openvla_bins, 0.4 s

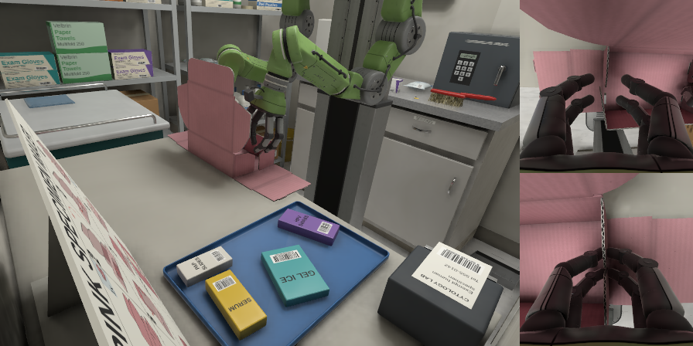R -165 -109 1008, -30 94 16, -67 -33 67, 0, tips 18 -7 145, 18 6 144, -18 7 146, -18 -6 146. L -11 -77 832, -31 88 35, -66 -47 59, 37, tips 18 28 146, 18 -25 146, -18 -27 146, -18 24 146. Base. Camera 1279, 5 -89 -46

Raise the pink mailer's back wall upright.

128 134 132 123 125 134 0 128 128 128 128 128 128 128 128 128 128 128 128 191 143 114 155 130 136 115 128 143 128 128 112 128 128 113 128 128 144 128 128 128 128
